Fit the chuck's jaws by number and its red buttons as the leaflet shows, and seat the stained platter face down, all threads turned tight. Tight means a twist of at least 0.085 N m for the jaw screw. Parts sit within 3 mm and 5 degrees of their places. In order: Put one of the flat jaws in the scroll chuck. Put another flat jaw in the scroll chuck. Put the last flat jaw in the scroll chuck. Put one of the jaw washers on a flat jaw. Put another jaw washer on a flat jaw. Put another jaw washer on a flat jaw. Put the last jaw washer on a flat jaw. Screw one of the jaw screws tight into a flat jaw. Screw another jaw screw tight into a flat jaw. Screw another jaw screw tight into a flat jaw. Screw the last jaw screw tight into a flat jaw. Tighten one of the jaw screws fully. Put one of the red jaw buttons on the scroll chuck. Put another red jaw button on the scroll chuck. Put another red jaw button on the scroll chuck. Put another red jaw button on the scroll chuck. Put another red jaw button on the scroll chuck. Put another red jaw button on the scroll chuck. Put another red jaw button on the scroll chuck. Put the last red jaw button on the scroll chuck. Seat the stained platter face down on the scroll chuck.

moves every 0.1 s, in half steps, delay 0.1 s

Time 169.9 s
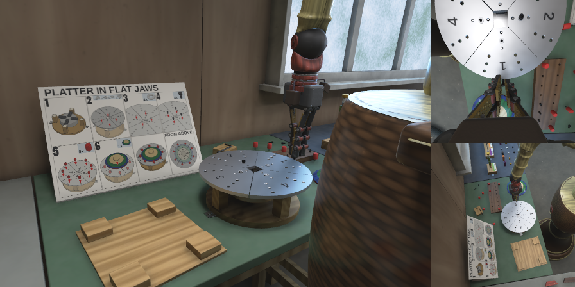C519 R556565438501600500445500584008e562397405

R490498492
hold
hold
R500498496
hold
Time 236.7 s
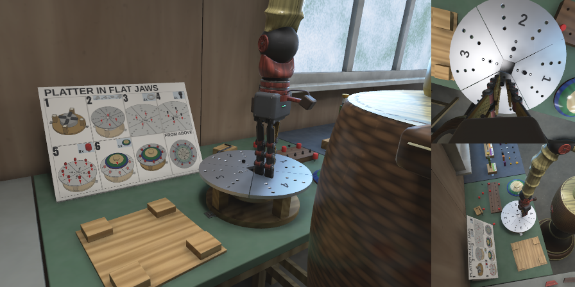C519 R531567410500600499560501580014e545398385

R500496482
R512496478
R524496476
R526498476
R524496488
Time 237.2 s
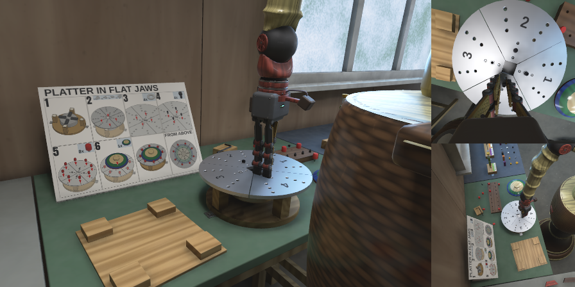C519 R531567409500600501560500580014e545397383

R518496502
R506496514
R490498520
R480498522
R478498522
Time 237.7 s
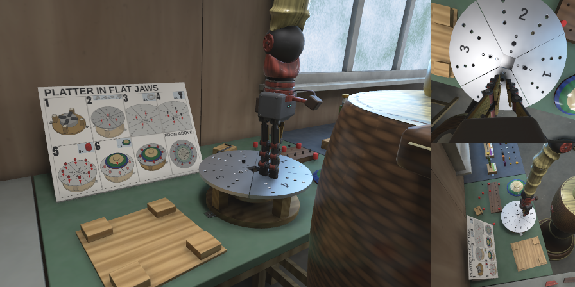C519 R533567409500600499560501580014e546397384

R484498506
R488496494
R502496482
R514496478
R522498476
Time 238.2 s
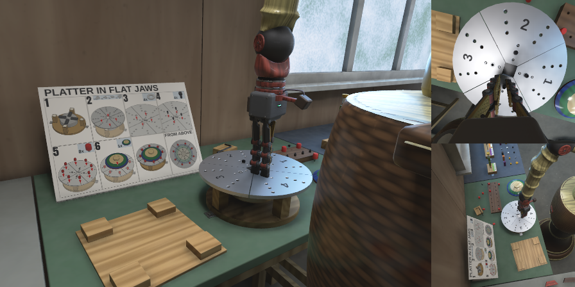C519 R529567410500600500560500580014e544397384

R524498478
R524498488
R518498502
R504498514
R490498520
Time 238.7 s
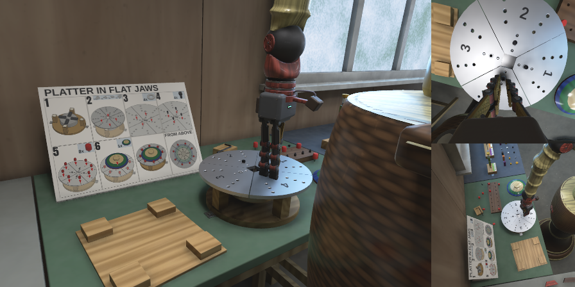C519 R534567408500600500560500580013e546397384

R480498522
R478496522
R484496506
R488496494
R502496482
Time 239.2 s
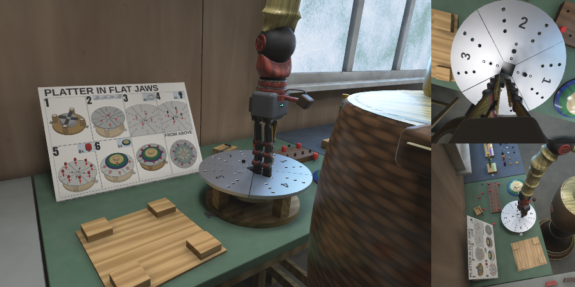C519 R530567411500600499560501580013e544398385

R512496480
R522498476
R526498476
R524498488
R518498502
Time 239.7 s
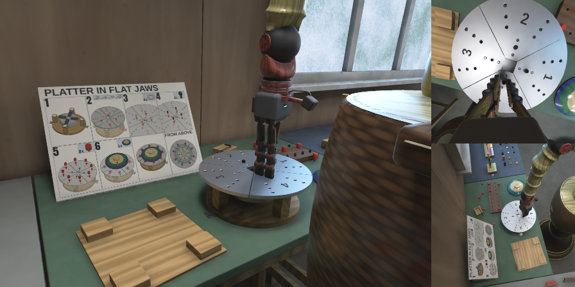C519 R532567408499600501560500580014e545397383

R504498514
R492498520
R482498522
R478496520
R484496506
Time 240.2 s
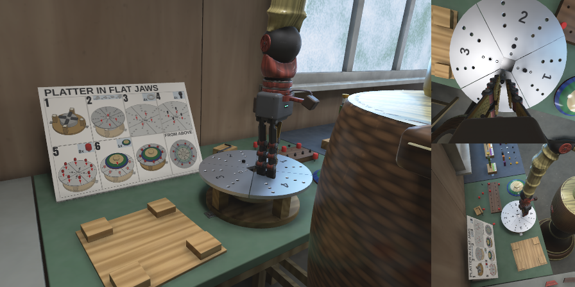C519 R532567410500600499560501580013e545398385

R488496494
R502496482
R512496480
R522498476
R524498478
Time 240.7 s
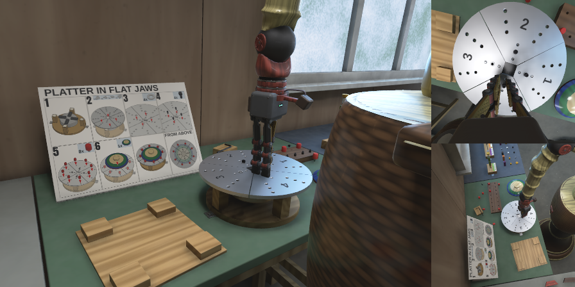C519 R530567410500600500560500580014e544397384

R524498488
R518498502
R504498514
R492498518
R490498518
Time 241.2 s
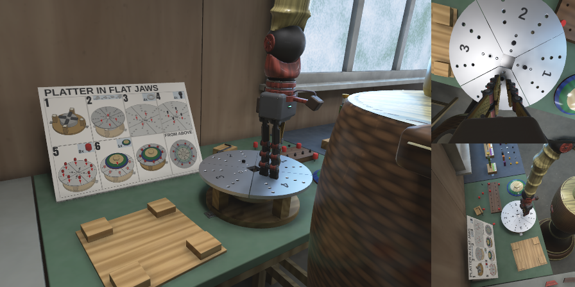C519 R534567408500600500560501580014e546397384

hold
hold
hold
hold
R496496506
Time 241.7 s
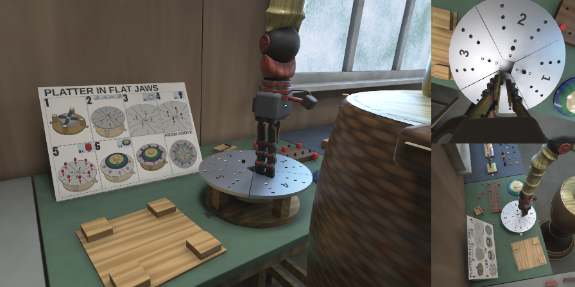C519 R532567410500600499560501580014e546397385

R486496510
R482496504
R484496496
R498496486
R512496480
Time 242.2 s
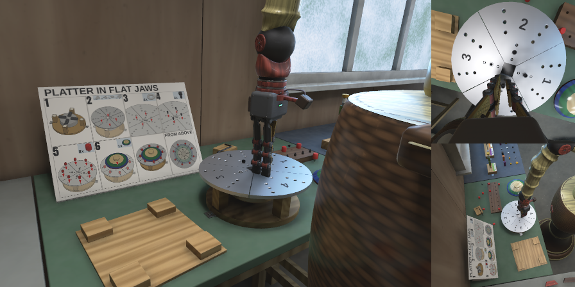C519 R529567411500600499560500580013e544398384

R522496476
R526498476
R524498488
R518500502
R504500516
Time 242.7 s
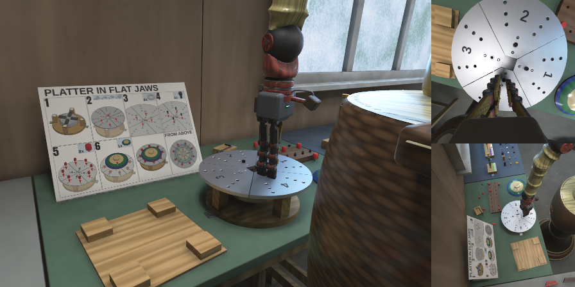C519 R533567408500600500560500580013e546396383

R490498520
R480498522
R478498520
R484500504
R488500494
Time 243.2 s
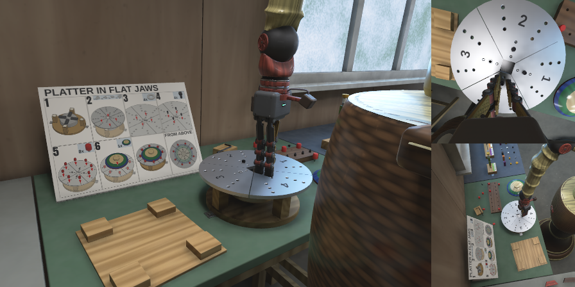C519 R531567411500600499560501580014e545397385

R502498482
R514496478
R522496476
R526496476
R524496488
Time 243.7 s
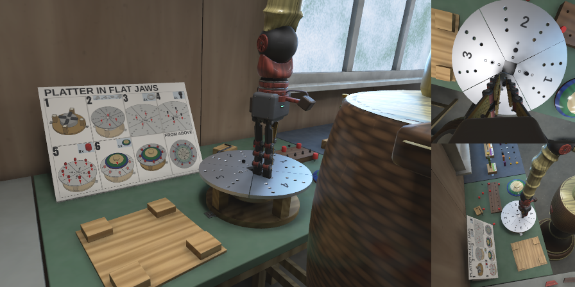C519 R531567409500600501560500580014e545397383

R518498502
R504498514
R492498518
R486498514
R488496506
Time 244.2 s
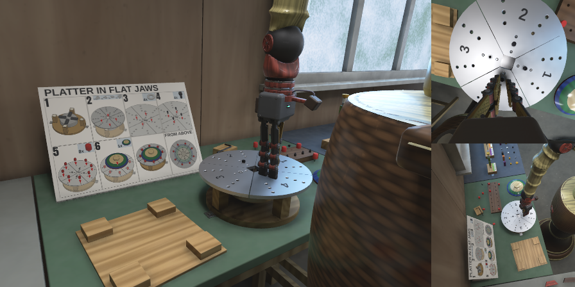C519 R533567409500600499560501580014e546397384

hold
hold
hold
R502498498500500500487
R502498498
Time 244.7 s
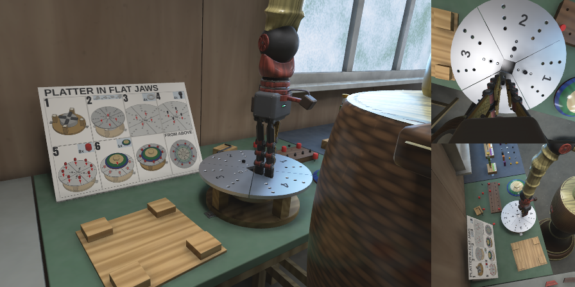C519 R531567410500600500561500580013e545397384

hold
hold
hold
hold
hold
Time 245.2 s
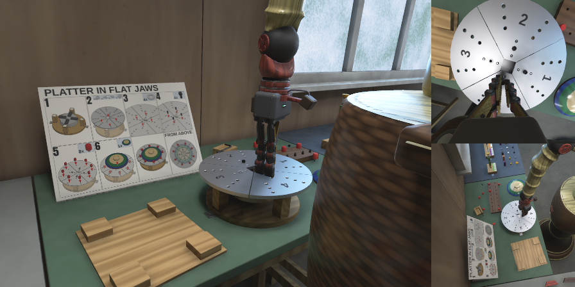C519 R531567410500600500561500580006e545397384

hold
hold
hold
hold
hold
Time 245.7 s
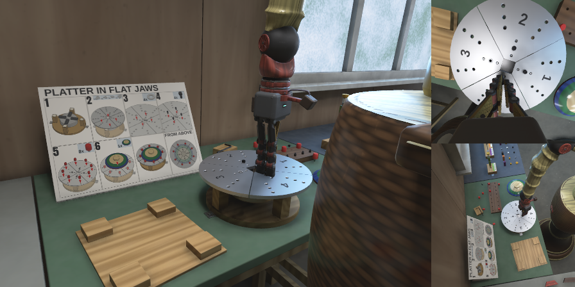C519 R531567410500600499561500580004e545397384

R500498498500530502500
R500498498500562500500
R500498498500580500500
R500498498500580500500
R500498498502580500500
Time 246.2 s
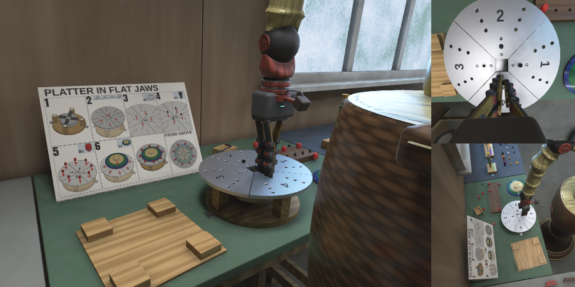C519 R532567410500600499587500550004e545397385

R500498500502580500500
R500498500500580500500
R500498500500580502500
R500498500500580500500
R500496500500580500500
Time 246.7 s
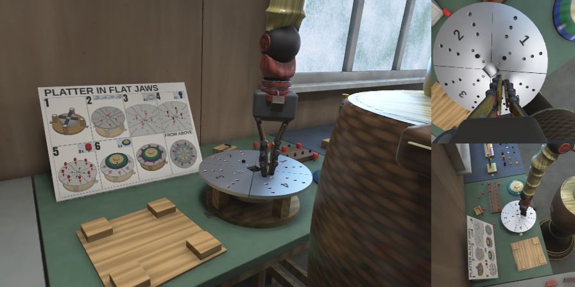C519 R532567409500600500599500484004e545397385

R500496500502580500500
R502496500502580500500
R502496500502580500500
R502496502500576500500
R502496502500550500500
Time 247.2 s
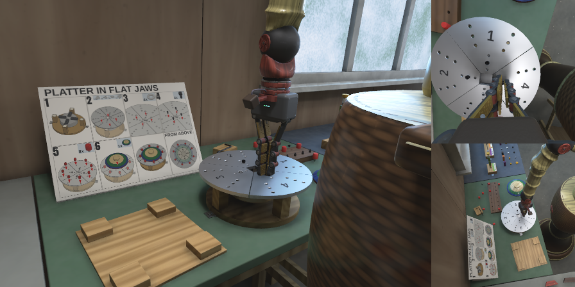C519 R531567409500600500566500425004e544397385

hold
R502496502502504500500
hold
Re504506496
hold
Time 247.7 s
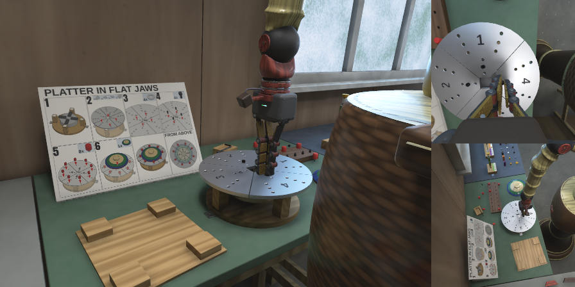C519 R531567409500600500554500416004e544397385

hold
hold
R502496502500528500500
R502496502500556500500
R504496502502572500500
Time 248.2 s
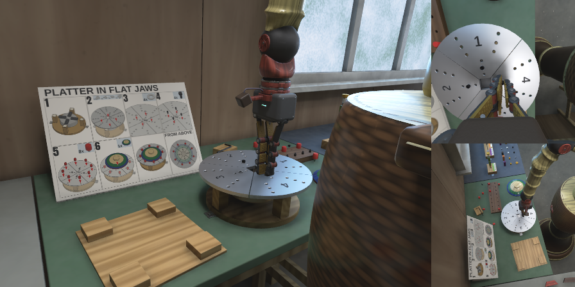C519 R531567409500600500544500410004e544397385

R504496502502574500500
R504496502502576500500
R504496502500572500500
R504496502500548500500
hold
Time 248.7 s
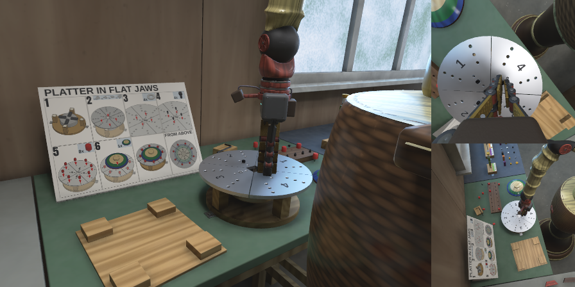C519 R531567409500600500485500401005e545397384

hold
hold
R504496502502526500510
R504494502502552500507
R504490502502566498500
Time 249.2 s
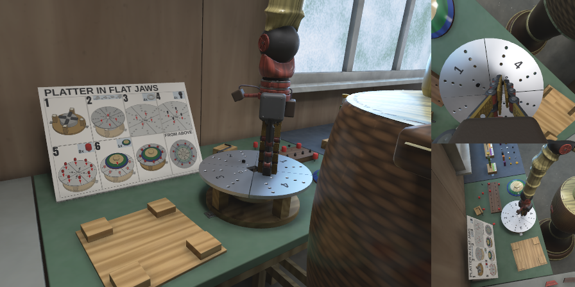C519 R531567409500600500470500405004e545397384

R504486502502566498500
R504480502502568500500
R504474502502564500500
R504474502500542500500
hold
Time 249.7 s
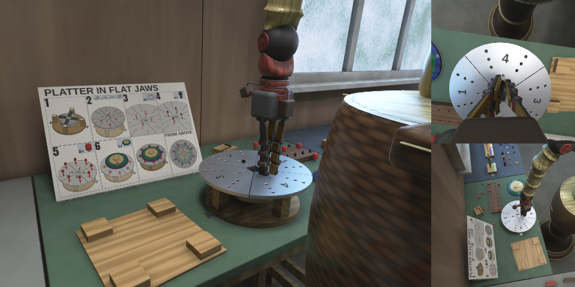C519 R531566409500600500424500435012e545396383

R504490498
hold
hold
hold
R502498498500478500500
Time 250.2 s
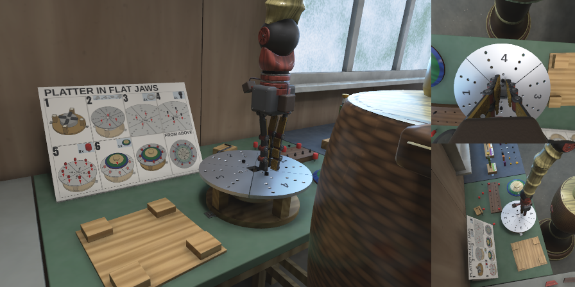C519 R531564410500600500422500437013e546395382

R504498498500454500500
R504498498500432500500
R504498498500420500500
R502498498500414502500
R502498500500412502500
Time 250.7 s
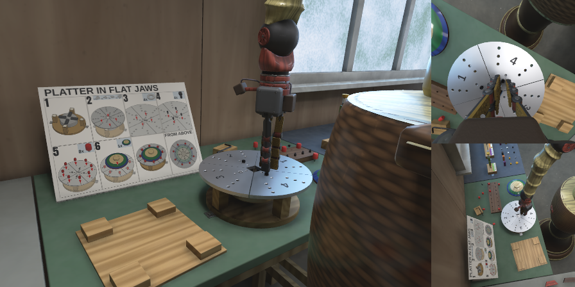C519 R531564409501600500461501408013e545395382

R504498500500412502500
R504498498500412500500
R504498498500412500500
R502496498500412500500
R502496500500412500500
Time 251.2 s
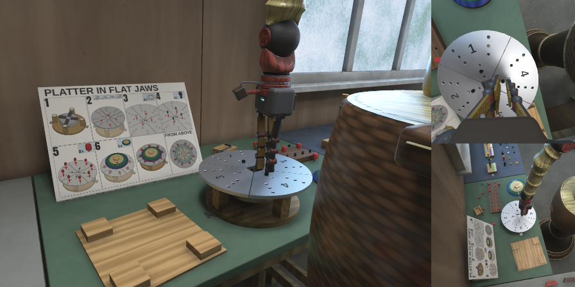C519 R531564409500600501535500406013e545395382

R502498500500412500500
R502498500500412502500
R502498498500412502500
R504498500500412500500
R504498500500412500500
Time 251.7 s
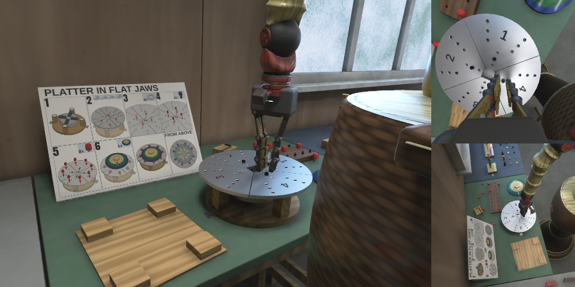C519 R531564409499600501590501457013e546395383

R502498500500412500500
R502498498500412500500
R502498498500414500500
R502496498498420500500
R502496500498438500500
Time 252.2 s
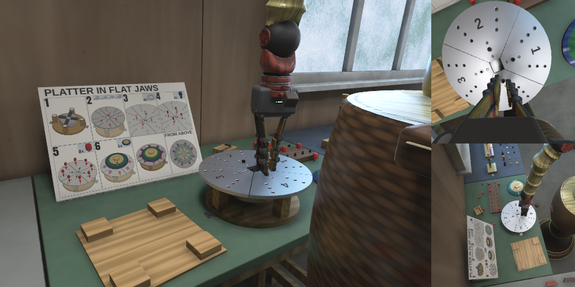C519 R531564409500600500595500530013e545395383

R504498500500456500500
R504498498500478502500
hold
R502496498500500500500
hold
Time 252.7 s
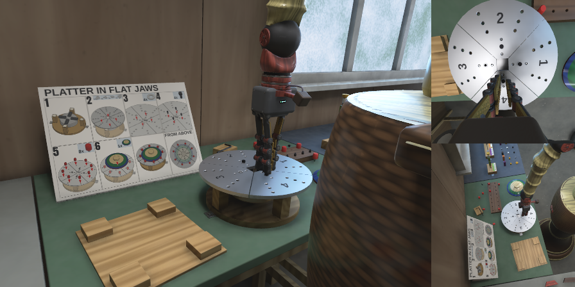C519 R531564409499600500584501554013e546395383

R502498500
hold
hold
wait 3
R504506498
R504514500
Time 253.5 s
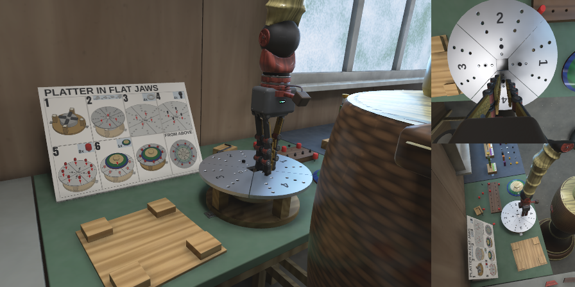C519 R531564409500600500584500554013e545395383

R508512502
R510504508
R504498514
R494496514
R486498510
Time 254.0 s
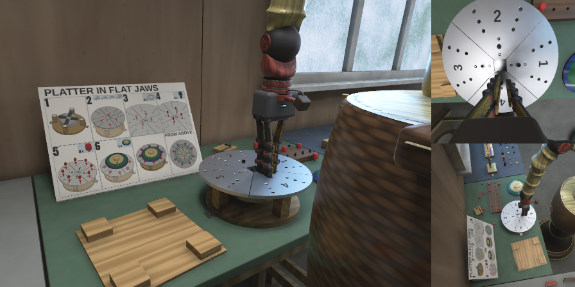C519 R532567410500600499584501554014e546397385

R482498504
R488496496
R504498478
R514496472
R520498470
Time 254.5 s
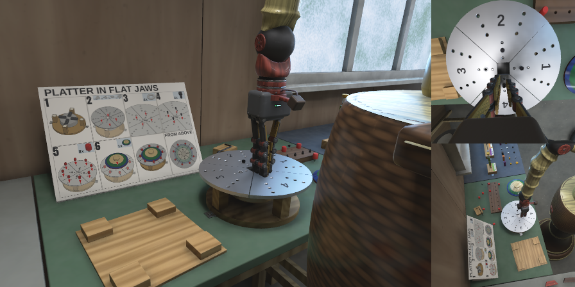C519 R530567411500600500584500554014e544397384

R522498480
R520498496
R508496516
R498498524
R490498528
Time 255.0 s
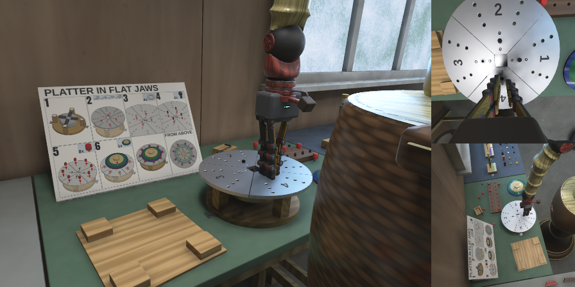C519 R533567408500600500584500554014e546397384

R488498528
R486498516
R482498504
R488496496
R496496490
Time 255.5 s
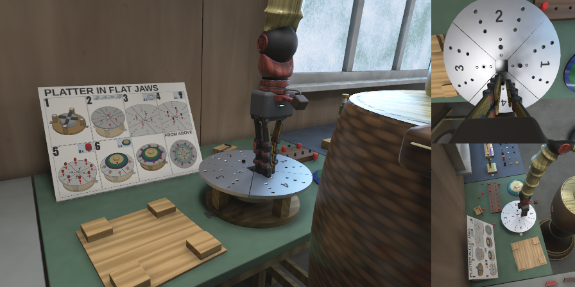C519 R531567410500600498584501554013e544398385

R508496482
R518498474
R522498480
R522498494
R510496514
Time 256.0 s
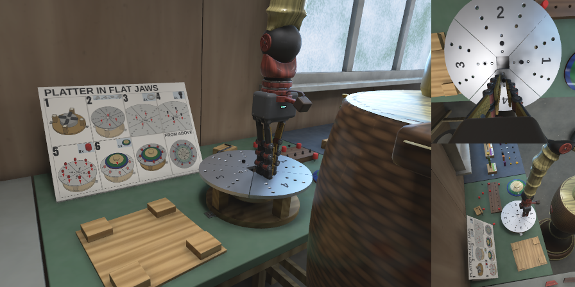C519 R532567407500600500584500554013e545396384

R498498522
R490498528
R488498528
R486498516
R482496504
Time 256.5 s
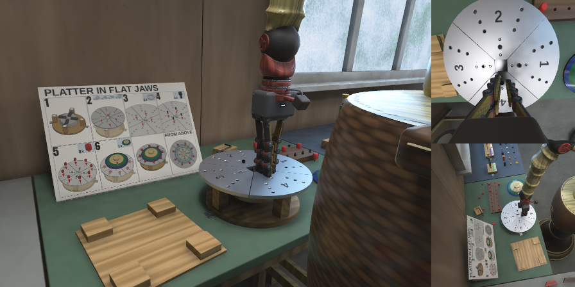C519 R532567410500600498584501554014e545397386

R488496496
R504498478
R516498472
R520498470
R520498482
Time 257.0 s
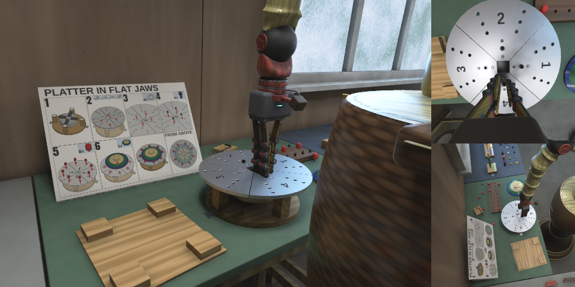C519 R531567409500600500584500554014e544397384

R520498496
R510498514
R498498522
R492498518
R492498510502500500486
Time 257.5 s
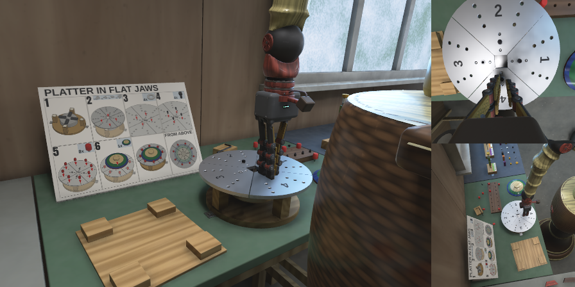C519 R533567408500600499584501554014e546397385

hold
R500496498
hold
hold
hold
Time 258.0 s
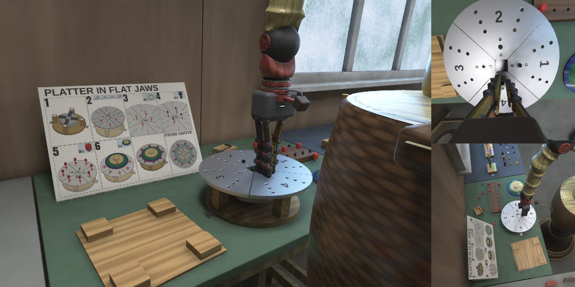C519 R531567410500600500584500554009e545397384

hold
hold
hold
hold
hold
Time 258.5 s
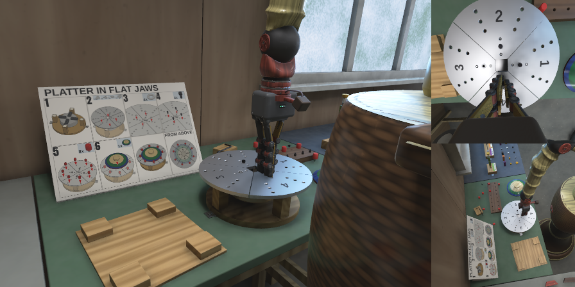C519 R532567410500600500584500554005e545397385

hold
R500498500500530502500
R502498500500560500500
R502496500500580500500
R502498500500582500500
